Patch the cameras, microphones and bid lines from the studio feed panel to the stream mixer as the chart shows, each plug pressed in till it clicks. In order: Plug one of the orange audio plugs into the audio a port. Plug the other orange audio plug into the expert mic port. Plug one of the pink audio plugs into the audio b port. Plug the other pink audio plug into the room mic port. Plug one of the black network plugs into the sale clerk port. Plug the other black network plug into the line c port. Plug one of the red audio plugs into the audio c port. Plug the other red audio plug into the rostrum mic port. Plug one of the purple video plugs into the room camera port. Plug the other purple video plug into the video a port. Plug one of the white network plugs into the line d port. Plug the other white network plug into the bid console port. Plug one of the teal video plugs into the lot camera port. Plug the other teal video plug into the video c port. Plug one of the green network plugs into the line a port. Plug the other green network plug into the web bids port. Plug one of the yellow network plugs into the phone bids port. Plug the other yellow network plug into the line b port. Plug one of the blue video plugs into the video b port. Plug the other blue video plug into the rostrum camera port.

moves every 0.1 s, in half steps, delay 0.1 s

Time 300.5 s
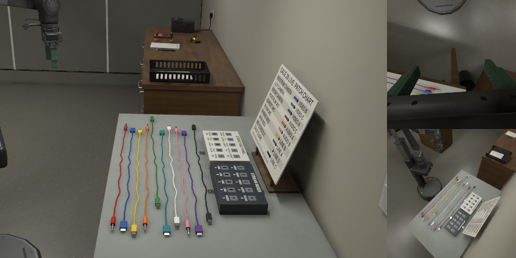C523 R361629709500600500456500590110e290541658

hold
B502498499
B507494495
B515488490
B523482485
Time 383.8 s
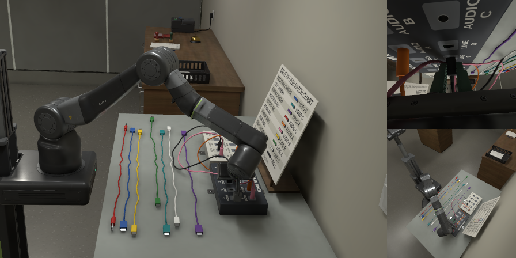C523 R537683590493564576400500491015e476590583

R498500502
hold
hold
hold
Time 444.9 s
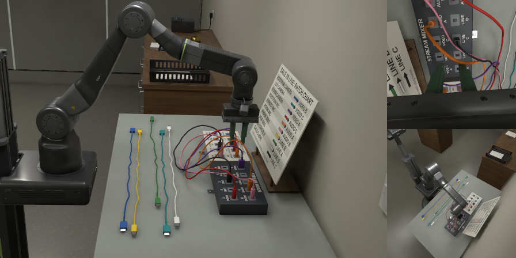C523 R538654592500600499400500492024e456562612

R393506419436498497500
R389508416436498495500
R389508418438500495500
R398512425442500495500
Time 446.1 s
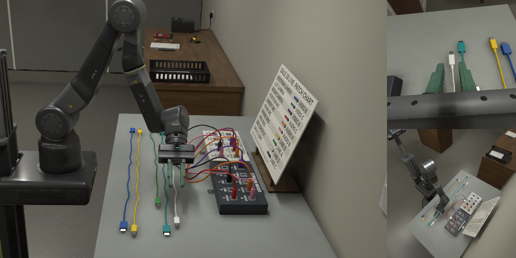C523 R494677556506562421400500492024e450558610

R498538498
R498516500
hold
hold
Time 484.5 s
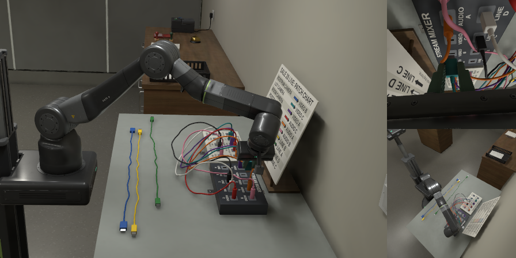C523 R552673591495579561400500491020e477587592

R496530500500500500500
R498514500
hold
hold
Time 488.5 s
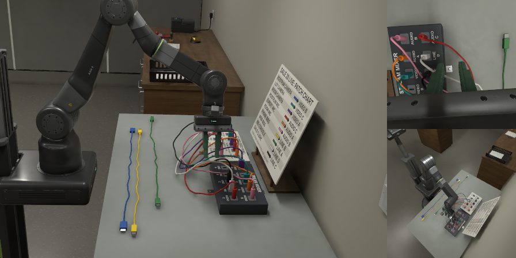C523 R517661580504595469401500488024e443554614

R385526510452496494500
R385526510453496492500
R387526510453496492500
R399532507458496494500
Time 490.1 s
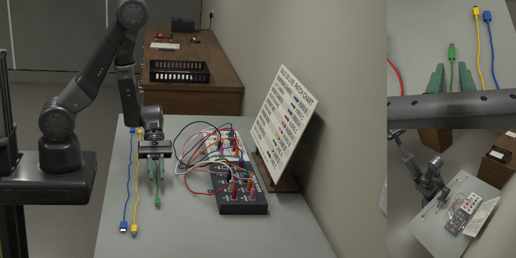C523 R478684581513562422401500483024e452559626

R505516466500504500500
R508524455500506500500
R506528452
R505528460500504498500
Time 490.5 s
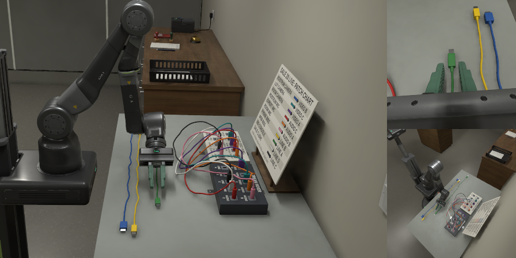C523 R479688573510562422401499486024e457562620

R503526470
R502524480
R501518488
R499512494
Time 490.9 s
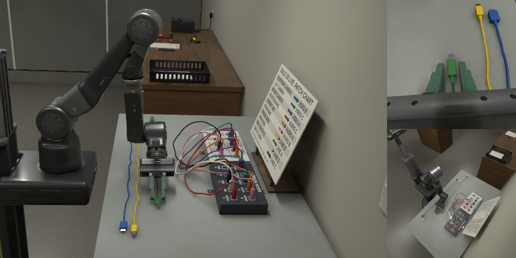C523 R480694567510562422401500488024e463568613

R498504498
hold
hold
R498498500500500500476
hold
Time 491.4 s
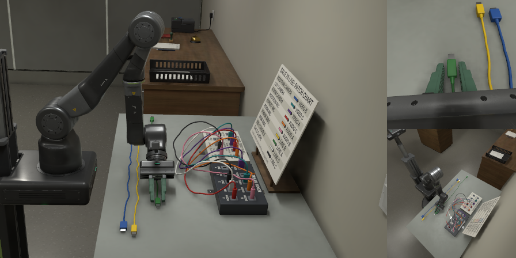C523 R480695567510562422401500488024e465569611

hold
hold
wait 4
R498486500
R500472502502500500500
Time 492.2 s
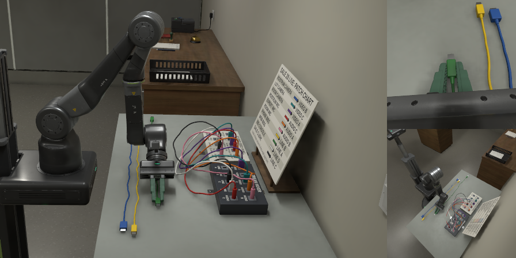C523 R480695567510562422401500488015e464569611

R509454511508500501500
R522442522518500502500
R541444536532502505500
R556450549544502506500
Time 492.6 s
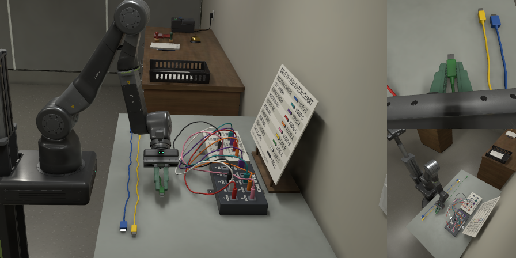C523 R484685570509569428401500488015e453560614

R567454560552502506500
R569454562554502507500
R571452564556502507500
R574448571560502507500
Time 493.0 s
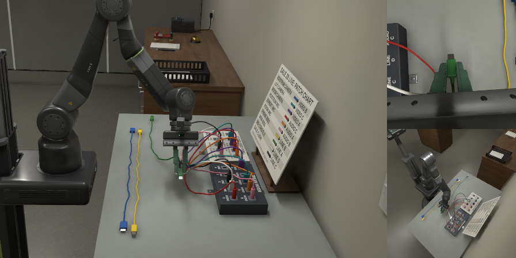C523 R499674582504591459401500489015e439552617

R580446577566502508500
R584448579570500508500
R586454580570500508500
R586466578570502508500
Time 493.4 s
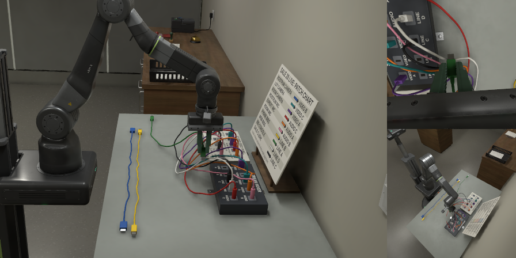C523 R517663599500600505400500490015e441552615

R578480571568502508500
R564500556558502505500
R545522538546502504500
R520548520532502505500
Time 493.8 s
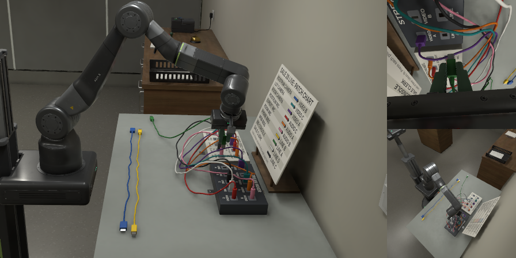C523 R533660613496588548400501491015e455562609

R505566506522502504500
R498570500514502501500
R496562498508500501500
R496544498
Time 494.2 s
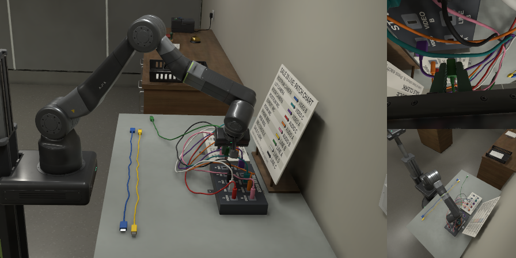C523 R535673614495579561400500491015e465571604

R496526500
R496510502
hold
hold
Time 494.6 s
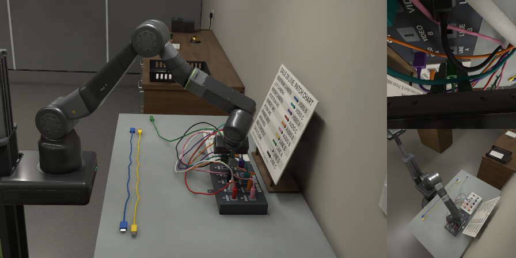C523 R535678614495579561400500491015e468574603

R498504500
R498508502500500502500
R498512502
R498514502
R498512502
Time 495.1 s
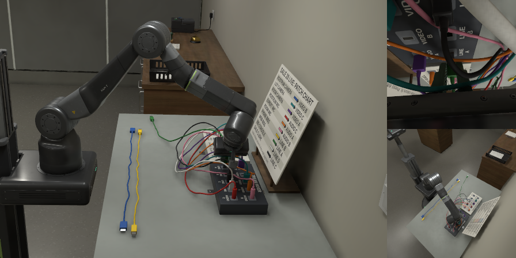C523 R535680614494579561400499491015e469575603

R498510500
hold
hold
hold
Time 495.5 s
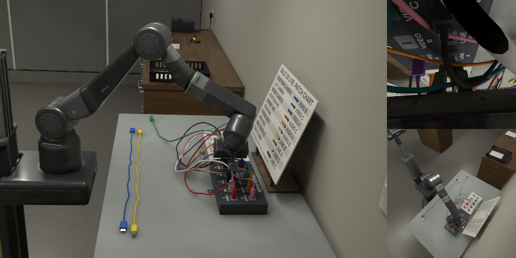C523 R535682614494578562400500491015e470576603

R498504500
R498506500
R498510502
R498514502
R498518502
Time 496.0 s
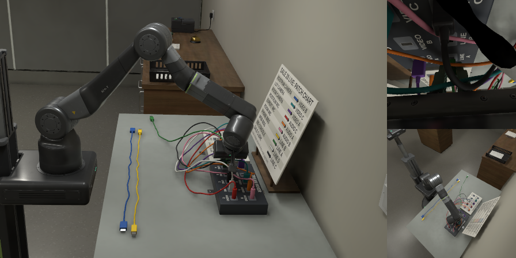C523 R535682614494578562400500491015e471576603

R498520502
R498516502
R496516502498502500500
hold
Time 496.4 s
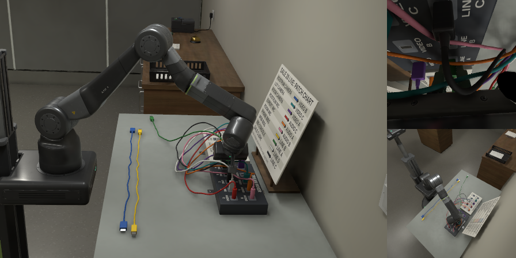C523 R535684614494578562400500491015e471577602

hold
R498508502
R498502500498500502512
hold
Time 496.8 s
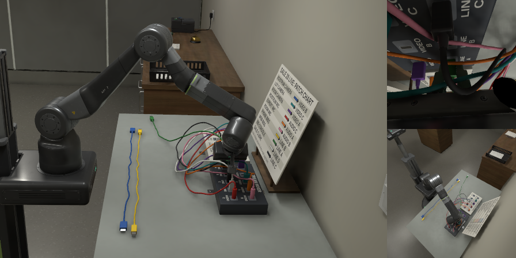C523 R535684614495578562400500492015e471577602

hold
hold
R498500502498500500500
hold
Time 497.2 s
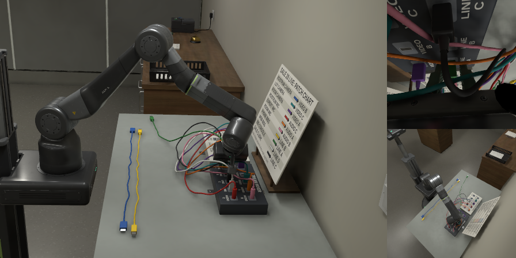C523 R535684614494578562400499492027e471577602

hold
hold
R499488490
R500472480498500500500
R501444470488500499500
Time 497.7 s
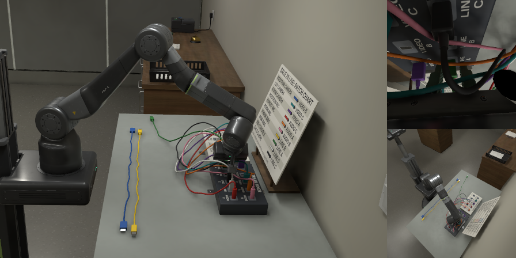C523 R535683614494579561400499492027e471576602

R501422466474500498500
R501404466460500497500
R499400470450504496497
R491412487450514498500
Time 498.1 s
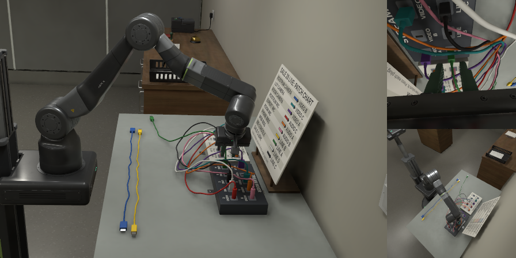C523 R536668606495588547400499492027e462568605

R479434510456526500500
R467468537462542503500
R455492560468554503500
R448506574473562506500
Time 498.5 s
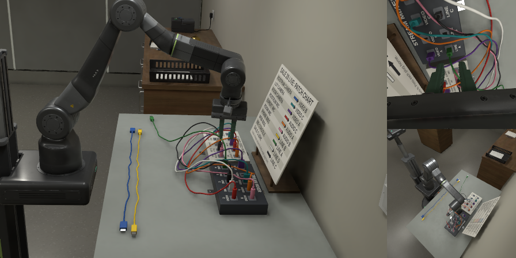C523 R532654608501599516401499512024e449557615

R443512579477566508500
R441516581479566512500
R439516583481566514500
R439516583483568517500
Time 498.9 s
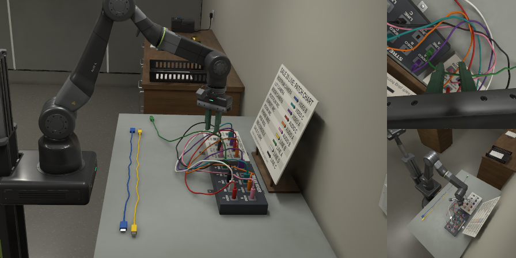C523 R520656625497600497417499556024e441553626

R437516585484568519500
R436514587488568521500
R436514587490568523500
R436514589494568524500
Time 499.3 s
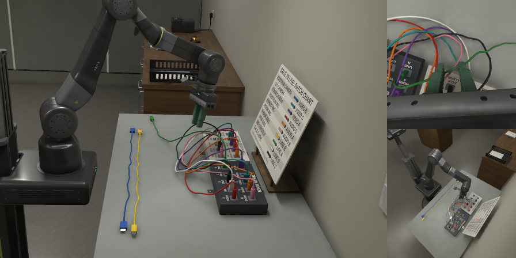C523 R507660643481598490455500589024e440554635

R436514591496568524500
R436512593500568524500
R438512595504568524500
R440512595508568525500
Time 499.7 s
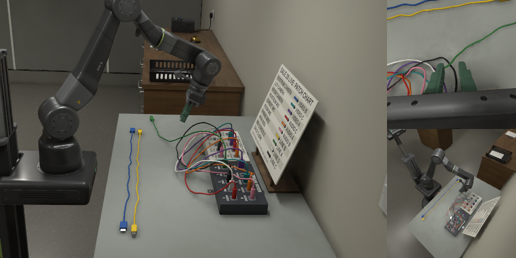C523 R494663663462592501504501600024e442557642

R442512595510568525500
R444512598512568523500
R446510598516570521500
R449510598519570518500
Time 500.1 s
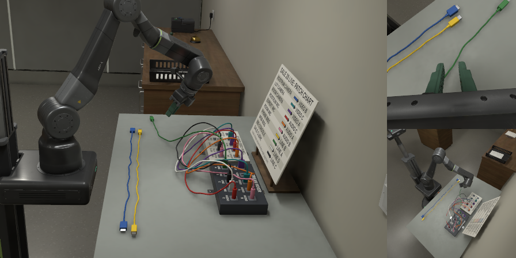C523 R481666684453584527551501586024e441557645

R451510598521568516500
R451508598523568514500
R454508596523568512500
R460512589521566508500
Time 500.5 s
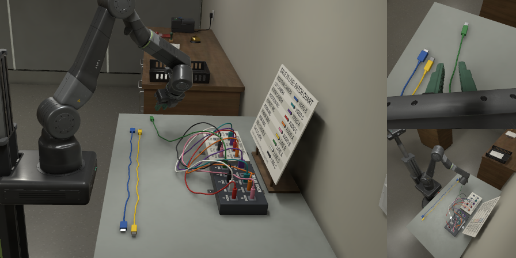C523 R470669706465573559586501550024e435554646

R465522579520558504500
R477542556514540501500
R491558533508522501500
R498552518506510501500
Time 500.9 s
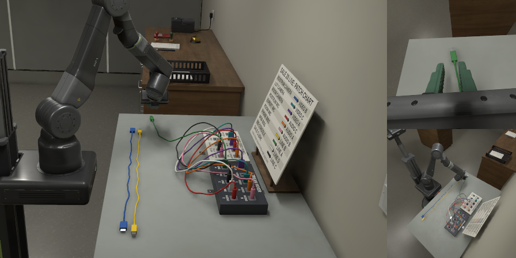C523 R462675723490563577599501513024e432555651

R501536508
R502516502
R500504498
hold
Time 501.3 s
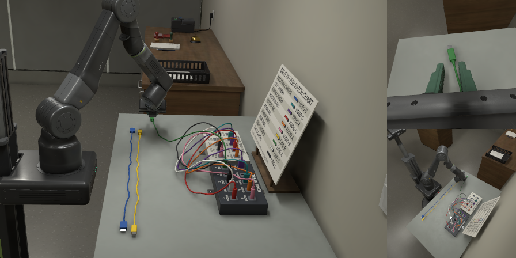C523 R462684726493561579600501508024e438560656

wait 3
R500498498
R500498496
hold
hold
